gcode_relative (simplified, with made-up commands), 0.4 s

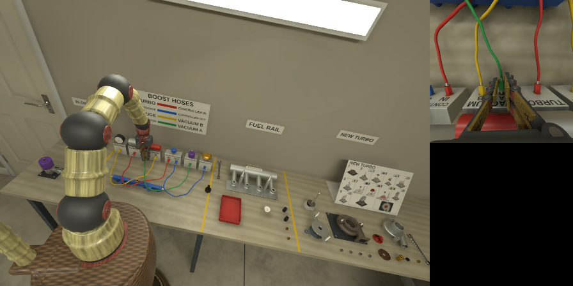R 641 -38 906, 0 0 -100, 20 98 0, 14. Base. Camera -298 -264 1867, 75 -16 -64, -9 -98 15

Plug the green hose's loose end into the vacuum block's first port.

G91 G1 X16.5 Y-2.8 Z2.8 A-0.6 B-0.9 C0.5 S0.3
